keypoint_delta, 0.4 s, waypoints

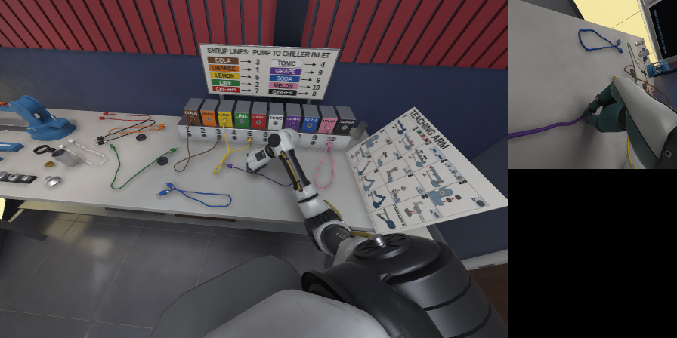R 10 582 479, -11 95 30, -93 0 -36, 0, tips 14 41 125, 21 49 125, 6 44 67, -10 40 60, -21 39 54. Base. Head -25 48. Camera 600, 1 76 65, 100 -1 0

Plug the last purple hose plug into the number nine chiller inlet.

R539503471502501497502501497t502514495i499487494m500501496r500501498l500501498 B500500500
